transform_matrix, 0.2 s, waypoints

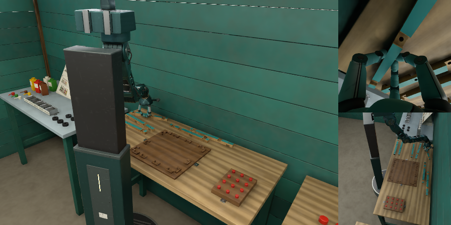R 586 59 18, 0 0 -100, -100 9 0, 16, tips 0 -28 153, 9 5 149, -9 5 148. Base. Camera -981 -561 836, 87 25 -43, 28 -96 2
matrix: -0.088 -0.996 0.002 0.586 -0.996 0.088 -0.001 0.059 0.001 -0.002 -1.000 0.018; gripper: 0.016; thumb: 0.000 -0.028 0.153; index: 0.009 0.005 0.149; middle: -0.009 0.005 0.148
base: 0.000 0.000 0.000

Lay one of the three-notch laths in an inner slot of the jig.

matrix: -0.094 -0.996 0.007 0.581 -0.996 0.094 0.001 0.055 -0.002 -0.007 -1.000 0.055; gripper: 0.000; thumb: 0.000 -0.003 0.141; index: -0.004 -0.006 0.140; middle: 0.000 -0.002 0.142
base: 0.000 0.000 -0.001
